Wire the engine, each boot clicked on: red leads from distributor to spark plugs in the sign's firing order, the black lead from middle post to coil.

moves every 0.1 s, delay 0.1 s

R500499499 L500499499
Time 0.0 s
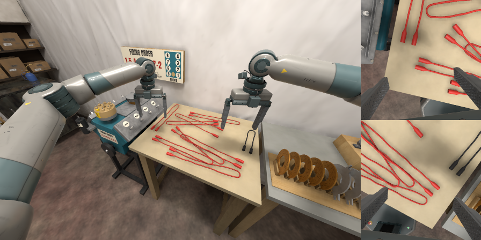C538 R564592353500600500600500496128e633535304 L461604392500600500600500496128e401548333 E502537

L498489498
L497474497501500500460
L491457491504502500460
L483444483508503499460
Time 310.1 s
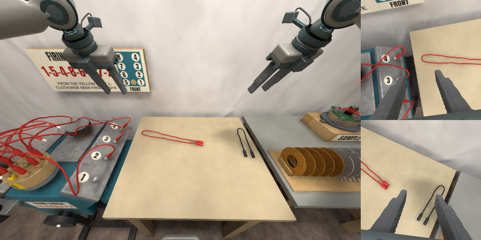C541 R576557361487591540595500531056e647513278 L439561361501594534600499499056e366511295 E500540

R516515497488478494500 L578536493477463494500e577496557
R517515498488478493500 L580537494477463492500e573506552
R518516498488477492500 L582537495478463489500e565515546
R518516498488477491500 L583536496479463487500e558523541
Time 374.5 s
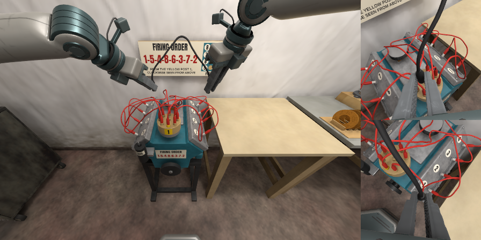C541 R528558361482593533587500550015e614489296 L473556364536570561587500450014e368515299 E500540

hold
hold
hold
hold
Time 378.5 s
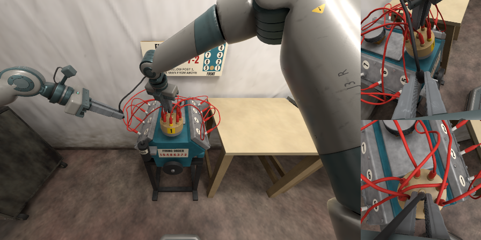C540 R486594379513593534592502460014e546496321 L437582352561571536550501414014e340547267 E500540

R502493497
R501488492
R501485488
R503484487
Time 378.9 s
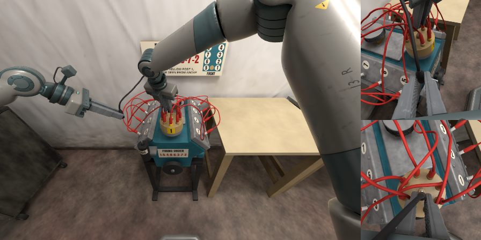C541 R485592376514593535591501460014e545493318 L437582352561571536550501414014e339546266 E500540

R505486487
R507489491
R507494495
R506497499
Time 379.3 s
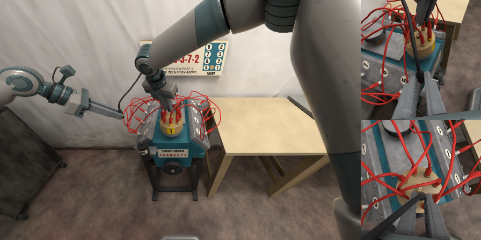C541 R486589373514592536591502459014e547490315 L437582351561571536550501414014e339546266 E500540

hold
hold
hold
hold
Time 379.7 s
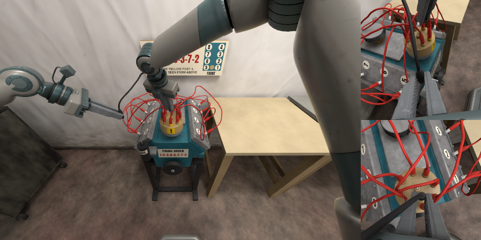C541 R487589373514592536591501459014e548490315 L437582351561571536550501414014e339546265 E500540

hold
hold
hold
hold
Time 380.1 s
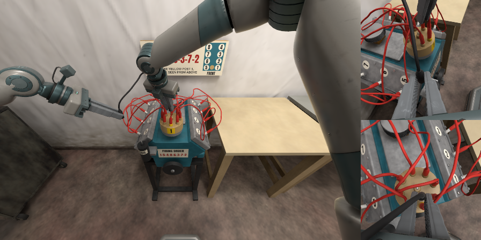C541 R487589373514592536591501459014e548490315 L437582351561571536550501414014e339546266 E500540

R502500504e496503502
R503502509
R503505513
R503509514
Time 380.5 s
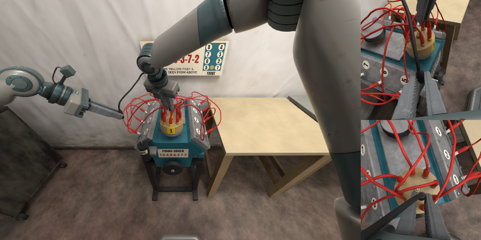C541 R487589375515592536591501459014e547491316 L437582351561571536550501414014e339546266 E500540

R501513512
R499515509
R498514505
R498512502
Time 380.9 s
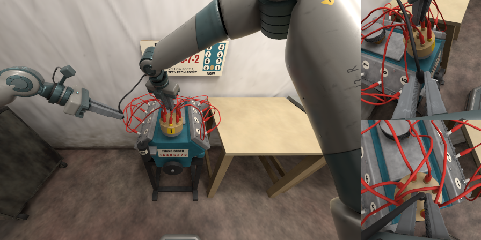C541 R487593379515592535591501459014e546495318 L437582351561571536550501414014e339546266 E500540

hold
hold
hold
R501500499
